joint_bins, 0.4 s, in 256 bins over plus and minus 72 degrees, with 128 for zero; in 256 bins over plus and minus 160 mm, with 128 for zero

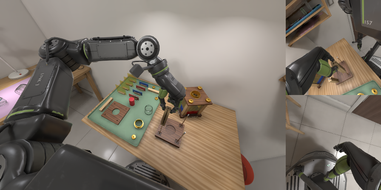R joints -35 13 -4 41 -93 9 -134, -63 -312 445, 37 52 -77, -37 -67 -64, 96, tips 15 -12 123, 21 106 124, 4 106 125, -13 107 122, -28 104 102. L joints 102 35 -87 113 126 -62 -24, 319 1 1117, -15 -2 -99, 18 98 -4, 4, tips 15 -34 124, 16 -62 125, 6 -45 63, -10 -43 56, -22 -42 51. Torso joints 457. Base. Head 19 48. Camera 94 25 1424, 63 22 -74, 32 -95 0

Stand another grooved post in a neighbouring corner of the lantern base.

128 128 128 128 128 128 128 255 128 128 128 128 128 128 128 128 128 128 128 128 128 128 128 123 128 125 130 123 131 127 0 128 128 128 128 128 128 128 128 128 128 128 128 128 128 128 128 128 128 128 128 128
